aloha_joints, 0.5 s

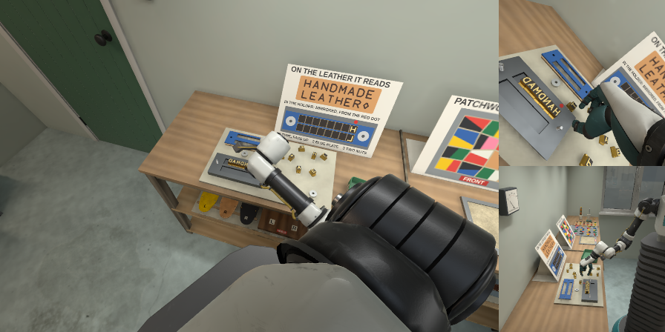R joints -7 22 107 -6 -73 48, 397 -401 82, -1 -1 -100, 76 -65 0, 15, tips 15 26 124, 15 68 126, 6 44 73, -10 40 65, -22 39 59. Torso joints 447. Base. Head -38 55. Camera 47 -49 739, 45 -36 -82, -62 -78 0
[-0.118, 0.388, 1.859, -0.098, -1.282, 0.842, 0.16, 0.015, 0.026, 0.124, 0.015, 0.068, 0.126, 0.006, 0.044, 0.073, -0.010, 0.040, 0.065, -0.022, 0.039, 0.059, 0.447, 0.000, 0.000, 0.000, -0.671, 0.956]

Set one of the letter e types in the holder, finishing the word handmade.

[-0.370, 0.640, 1.939, -0.064, -1.196, 0.730, 0.16, 0.015, 0.026, 0.125, 0.016, 0.067, 0.126, 0.006, 0.044, 0.073, -0.010, 0.040, 0.065, -0.021, 0.039, 0.059, 0.447, 0.000, 0.000, 0.000, -0.671, 0.956]
